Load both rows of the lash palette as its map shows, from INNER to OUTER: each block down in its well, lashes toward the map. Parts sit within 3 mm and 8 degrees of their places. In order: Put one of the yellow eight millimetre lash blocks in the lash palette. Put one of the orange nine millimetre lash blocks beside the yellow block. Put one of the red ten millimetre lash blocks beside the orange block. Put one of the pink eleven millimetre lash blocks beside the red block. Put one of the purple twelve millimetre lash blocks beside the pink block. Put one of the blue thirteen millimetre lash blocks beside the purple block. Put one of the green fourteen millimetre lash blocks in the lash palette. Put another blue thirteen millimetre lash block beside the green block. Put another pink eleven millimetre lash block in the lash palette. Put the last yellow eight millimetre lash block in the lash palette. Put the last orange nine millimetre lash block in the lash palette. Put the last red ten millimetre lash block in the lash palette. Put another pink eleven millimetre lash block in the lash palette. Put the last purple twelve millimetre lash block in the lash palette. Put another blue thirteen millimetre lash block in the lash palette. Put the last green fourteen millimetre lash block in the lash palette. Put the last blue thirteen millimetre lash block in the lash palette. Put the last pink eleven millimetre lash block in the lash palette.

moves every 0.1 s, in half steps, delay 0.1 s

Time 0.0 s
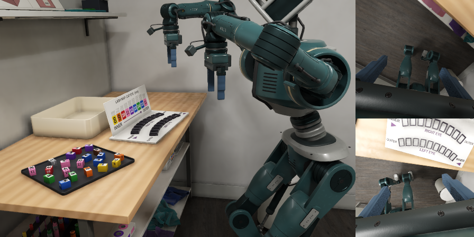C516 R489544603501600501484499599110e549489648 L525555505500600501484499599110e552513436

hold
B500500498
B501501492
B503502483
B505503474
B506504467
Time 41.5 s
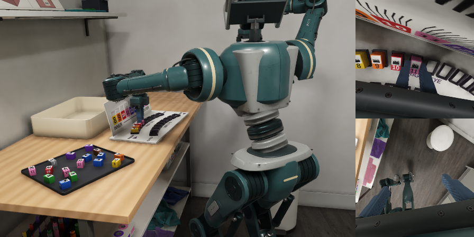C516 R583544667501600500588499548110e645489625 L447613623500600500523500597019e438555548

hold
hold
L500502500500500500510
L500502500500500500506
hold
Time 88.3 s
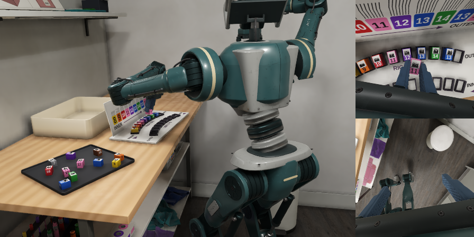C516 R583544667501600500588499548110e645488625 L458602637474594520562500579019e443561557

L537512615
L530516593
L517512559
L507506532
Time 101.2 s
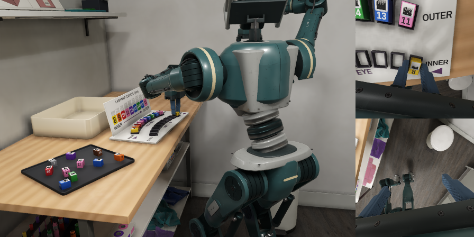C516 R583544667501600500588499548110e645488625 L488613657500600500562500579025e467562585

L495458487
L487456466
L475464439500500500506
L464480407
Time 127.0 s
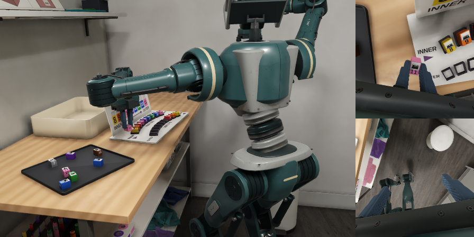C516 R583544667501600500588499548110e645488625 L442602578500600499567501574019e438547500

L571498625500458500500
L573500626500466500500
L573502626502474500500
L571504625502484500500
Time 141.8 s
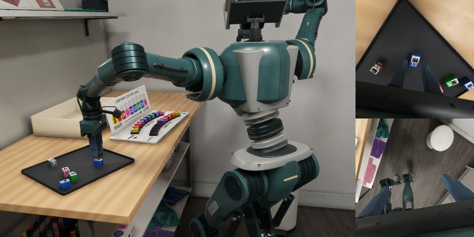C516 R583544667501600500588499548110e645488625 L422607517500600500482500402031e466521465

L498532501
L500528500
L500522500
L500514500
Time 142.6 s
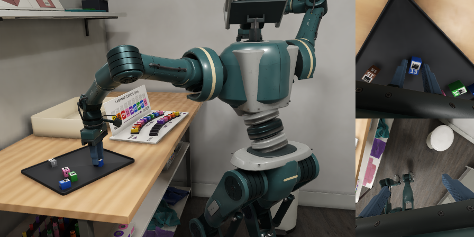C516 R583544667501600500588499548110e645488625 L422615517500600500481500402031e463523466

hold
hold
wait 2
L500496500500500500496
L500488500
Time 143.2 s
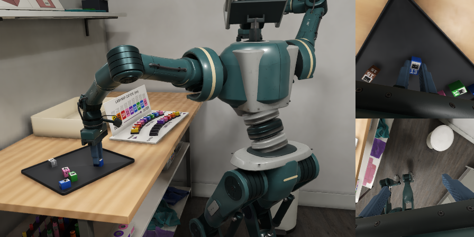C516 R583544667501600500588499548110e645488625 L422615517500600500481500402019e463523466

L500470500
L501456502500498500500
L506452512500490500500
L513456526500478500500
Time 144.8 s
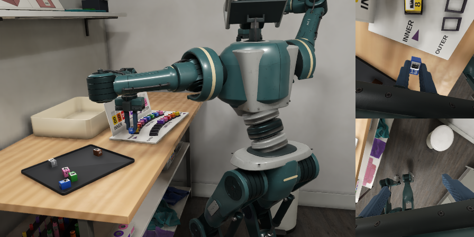C516 R583544667501600500588499548110e645488625 L447603571500600499600500490019e439545496

L549500606502402500500e484556624
L549500606500402500500
L547502605500404500500
L548508603500406500500
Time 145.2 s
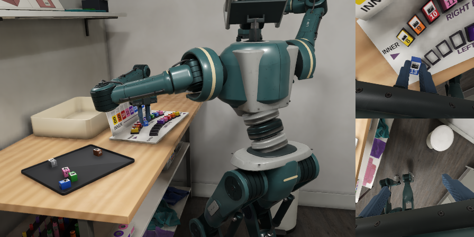C516 R583544667501600500588499548110e645488625 L458603593500600500582500557019e435558522

L544512592502416500500
L538514577502430500500
L523512551502452500500
L512508527500474500500
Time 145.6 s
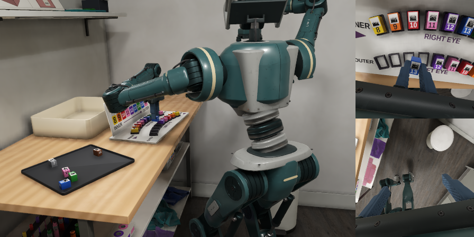C516 R583544667501600500588499548110e645488625 L467605612500600500535500594019e440565545

L504504511500490500500
L501502502
hold
hold
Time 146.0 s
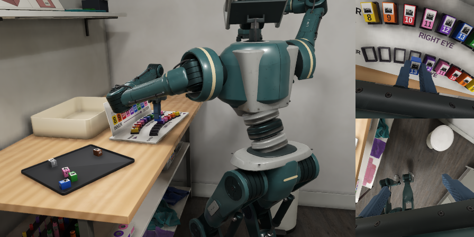C516 R583544667501600500588499548110e645488625 L469606616500600500523500597019e441566548

L499510498
L499520498
L500524498
L500522500
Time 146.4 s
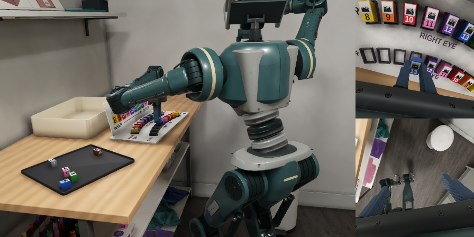C516 R583544667501600500588499548110e645488625 L469609616500600500524500597019e441567548

L500520500
L500516500
L500512500
L500510500
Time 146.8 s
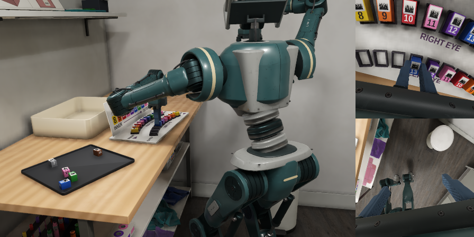C516 R583544667501600500588499548110e645488625 L469613616500600500524500597019e442569547

hold
hold
L500502500500500500510
L500502500500500500506
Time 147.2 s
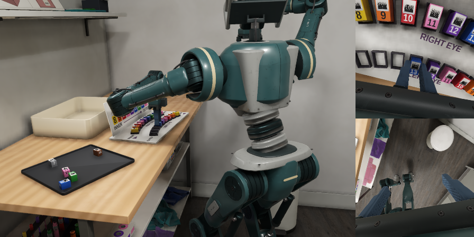C516 R583544667501600500588499548110e645488625 L469613616500600500524500597020e442569547

hold
hold
L500498500
L500494500
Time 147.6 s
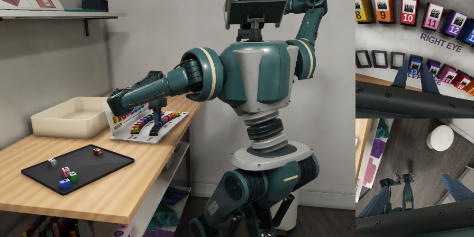C516 R583544667501600500588499548110e645488625 L469614616500600500524500597025e442569547

L500488500
L499472498
L496458493
L487454474e485474478
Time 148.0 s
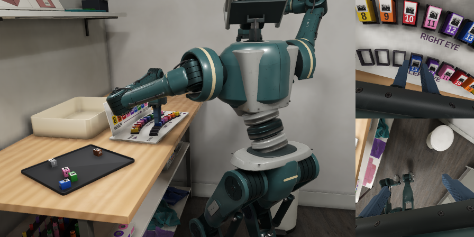C516 R583544667501600500588499548110e645488625 L468609615500600500524500597025e441568547

L476462451500498500506e478472452
L461476419500492500500
L449490394500482500500
L442498378500462500500
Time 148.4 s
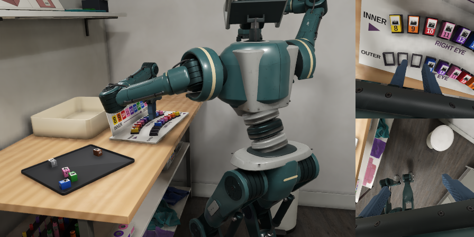C516 R583544667501600500588499548110e645488625 L462603603499600500520500598031e437563537

L439500373499442498500
L440500371499428498500
L438500371498420500500
L438500371498414500500
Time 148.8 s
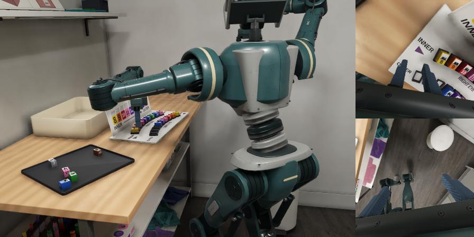C516 R583544667501600500588499548110e645488625 L449602576500600500476500597031e436552506

L437500372500414500500
L437500372500414500500e575398398
L438500371498414500500e576418419
L438500371498414500500e575434435
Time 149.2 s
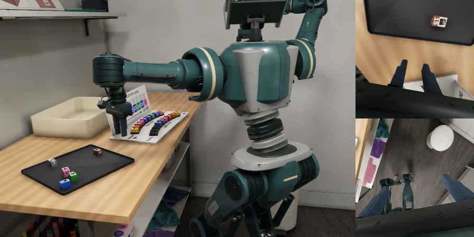C516 R583544667501600500588499548110e645488625 L436602549500600501423500564031e449529480

L437500372498416500500
L437500372500416500500
L437502372500416500500
L437508372498416500500
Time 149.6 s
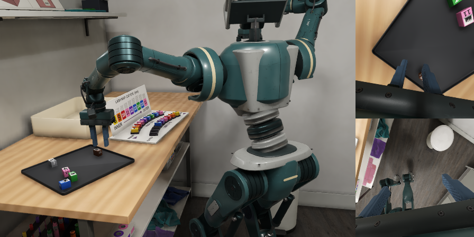C516 R583544667501600500588499548110e645488625 L422602521500600501400500507031e463517469

L440512377498418500500e522496487
L447518391498428500500
L457520412500442500500
L471516446500464502500
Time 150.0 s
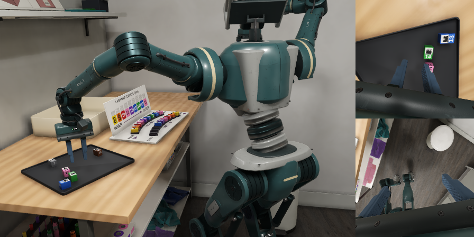C516 R583544667501600500588499548110e645488625 L411605497501600500412501452031e469515465

L485510474498482501500
L496504491498494500500
hold
hold
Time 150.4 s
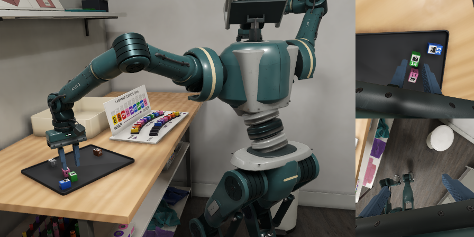C516 R583544667501600500588499548110e645488625 L408607491500600500419500441031e468516465

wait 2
Le503506495
L502498500e507514489
L502496500e512520484
L500494498500502500500e513532480
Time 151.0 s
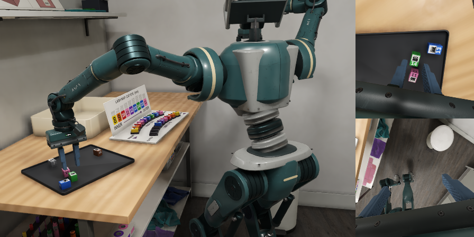C516 R583544667501600500588499548110e645488625 L408607491500600500419500441031e469517464

L500494498e513542478
L500494498e513548478
Le511554480
L498496500e510552484
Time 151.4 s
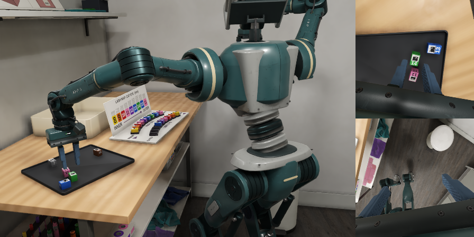C516 R583544667501600500588499548110e645489625 L408606491500600500419500442031e471525460

Le507554487
L498498500e506546491
L498498501500498500500e501538496
Le500530498
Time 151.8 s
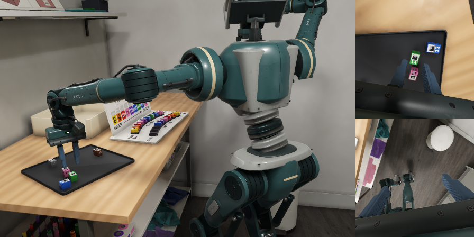C516 R583544667501600500588499548110e645488625 L408605491500600500419500442031e473536457

hold
L500500500
hold
hold
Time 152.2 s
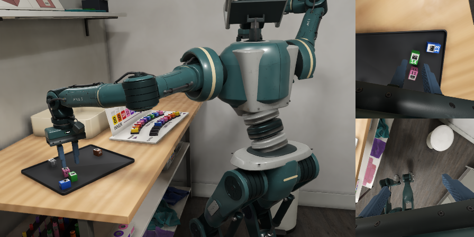C516 R583544667501600500588499548110e645488625 L408605491500600500419500441031e473540457

L500512500
L502522500500500502500
L504528499
L502528499e500512498
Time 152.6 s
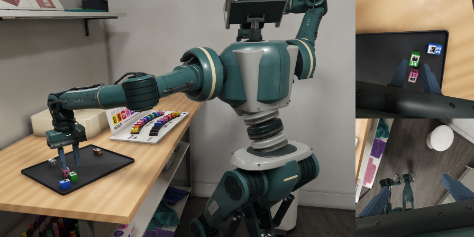C516 R583544667501600500588499548110e645488625 L408608491500600500419500441031e473540457

L502528500
L500526502
L500520500
L500514500
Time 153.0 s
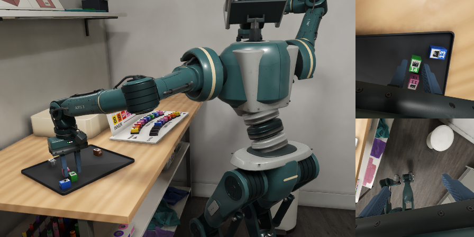C516 R583544667501600500588499548110e645488625 L408614491500600500419500441031e473542457

L500506500
hold
L500500500500500500485
hold
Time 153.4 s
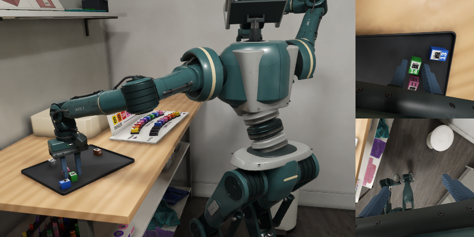C516 R583544667501600500588499548110e645488625 L408615491500600500419500441031e473542457

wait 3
L500500500500500500496
hold
hold
L500496500
L500488500
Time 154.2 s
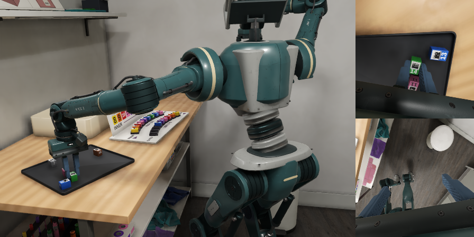C516 R583544667501600500588499548110e645488625 L408615491500600500419500441019e473542457

L500470500
L501456502
L507452512500508500500
L516456528500520500500
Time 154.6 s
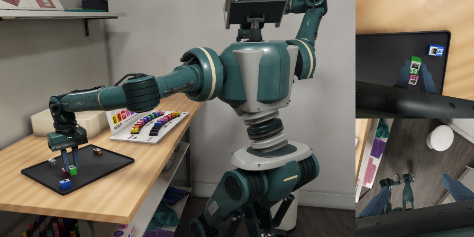C516 R583544667501600500588499548110e645488625 L408608491499600500419499442019e474541457

L532470559500542500500
L543484588498560500500e488502506
L555494609498574500500e474506515
L560498621500582498500e462506522
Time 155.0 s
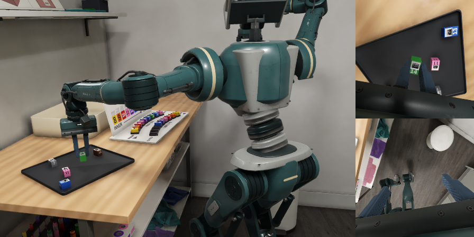C516 R583544667501600500588499548110e645488625 L416602506499600499404499472019e473539457

L562502623500584498500
L562502623500584498500
L564500624502586500500
L564500624502586500500
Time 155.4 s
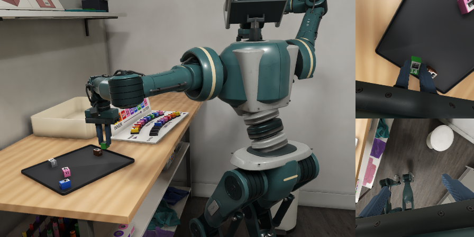C516 R583544667501600500588499548110e645488625 L429603532500600499406500533019e463540464

L562500623500584498500
L562500623500584498500
L562500623500584500500
L562500621500584500500
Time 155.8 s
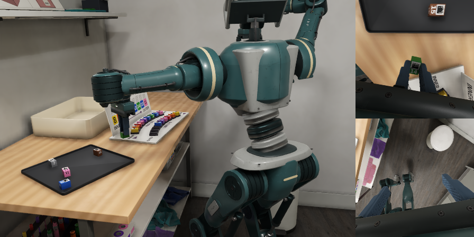C516 R583544667501600500588499548110e645488625 L442603558500600499444500583019e447540481

L562500623500582498500
L562502623500578498500e457510642
L562506623500562500500e470506645
L558508620502544500500e486504640
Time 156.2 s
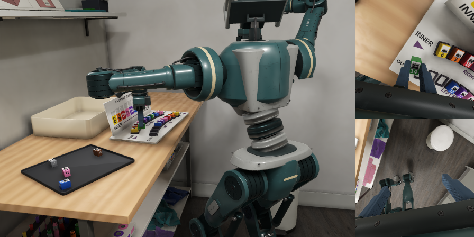C516 R583544667501600500588499548110e645488625 L456603584500600499499501600019e435543509

L552514604502524500500
L544514584502510500500
L529512554
L514506528
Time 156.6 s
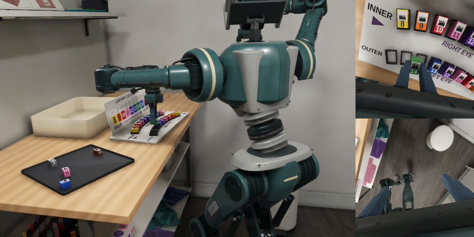C516 R583544667501600500588499548110e645489625 L466606605499600499515501599019e434545536

L504502509
hold
hold
L498508500
L498516500
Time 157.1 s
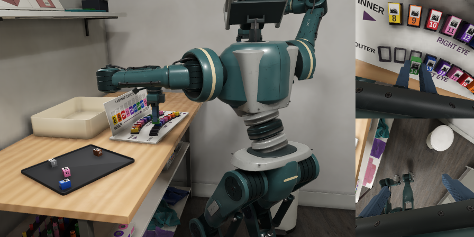C516 R583544667501600500588499548110e645489625 L467606607499600500514500599019e435545540

L498522500
L500522500
L502520500
L500516500
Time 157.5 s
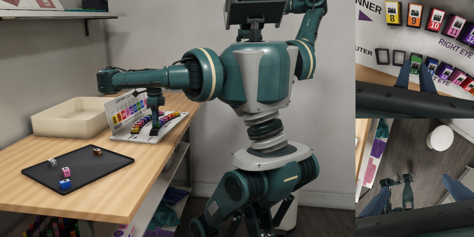C516 R583544667501600500588499548110e645489625 L467611607499600500514500599019e435547540

L500512500
L500510500
hold
hold
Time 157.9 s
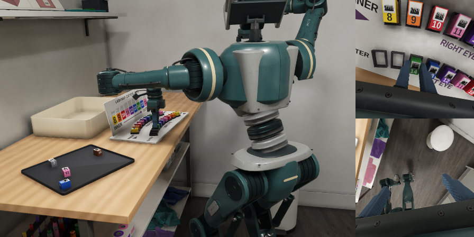C516 R583544667501600500588499548110e645489625 L467613607499600500514500599019e435548540

L500502500500500500510
L500502500500500500506
hold
hold
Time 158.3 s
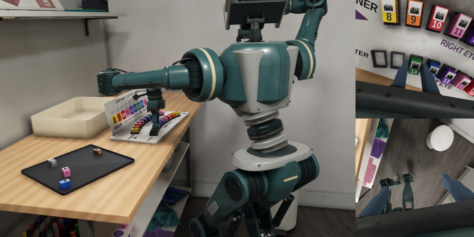C516 R583544667501600500588499548110e645489625 L467614607499600500514500599025e435548540

hold
L500494500
L500486500
L499472498
L497460493
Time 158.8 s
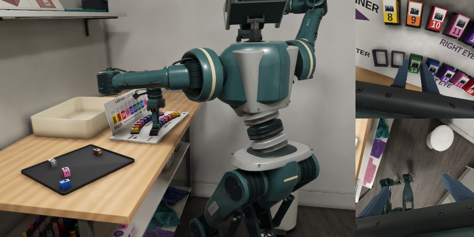C516 R583544667501600500588499548110e645489625 L467612607499600500514500599025e435548540

L489454477
L478460454500500500506
L464474426
L453490401
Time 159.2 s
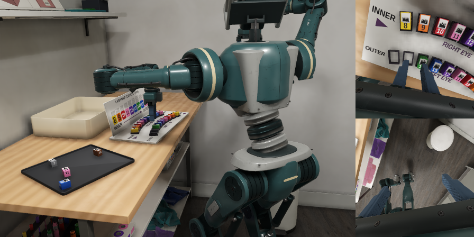C516 R583544667501600500588499548110e645489625 L464603600499600500514500599030e434545534

L448498387498506500500
L445500383498514500500
L446500381498530500500
L446500381500548500500
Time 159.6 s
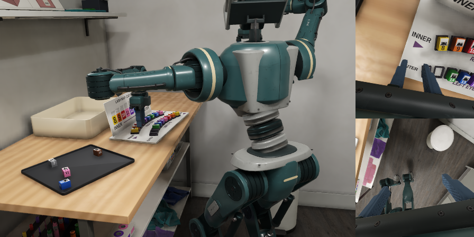C516 R583544667501600500588499548110e645489625 L452602576499600500522500598031e435544507

L444500380500566500500
L444500380498576500500
L444500380498580500500e575494396
L444500380500582500500e583498408
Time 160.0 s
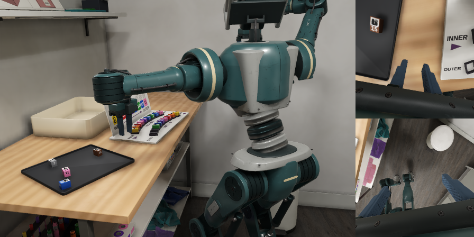C516 R583544667501600500588499548110e645489625 L440602551500600500564500577031e448541479

L443500382500582500500e579498424
L444500380498582500500e574492439
L443500382498582500500e567494450
L443500382500582502500e560496461
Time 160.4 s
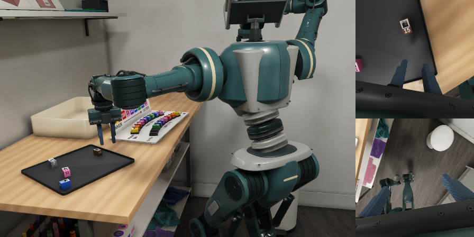C516 R583544667501600500588499548110e645488625 L428602525500600500596500528031e465540462

L443500382500584502500e550498471
L443502382500584502500e538498480
L443508382500582502500e526500487
L444514386500580502500e514502493
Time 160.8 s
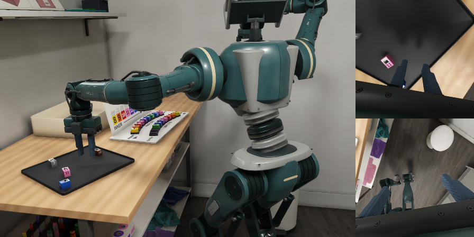C516 R583544667501600500588499548110e645488625 L416602500500600500595500469031e476539456

L452520398498570501500e502506499
L459524419498556501500
L472518450500538502500
L485510476500520500500
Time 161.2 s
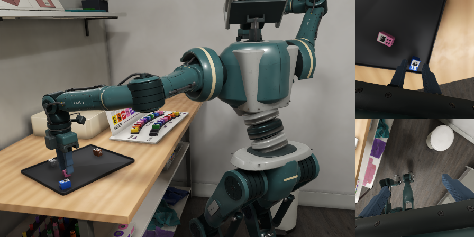C516 R583544667501600500588499548110e645488625 L407606480500600500572500430031e477540455

L494504492500508500500
hold
hold
hold
L502514500
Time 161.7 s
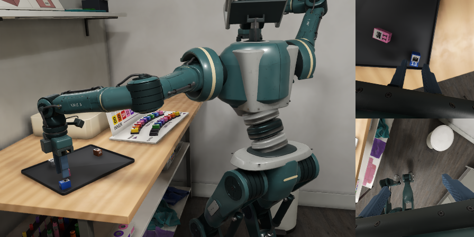C516 R583544667501600500588499548110e645488625 L406607478500600500567500426031e476541455

L503526503
L501530502
L500528500
L500522500
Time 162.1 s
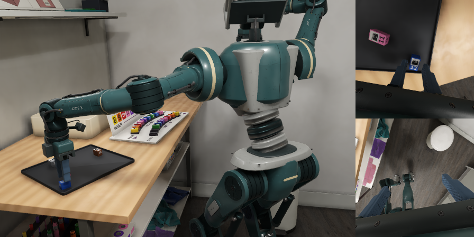C516 R583544667501600500588499548110e645488625 L406611478500600500568500426031e476542455

L500514500
hold
hold
L500500502500500500485
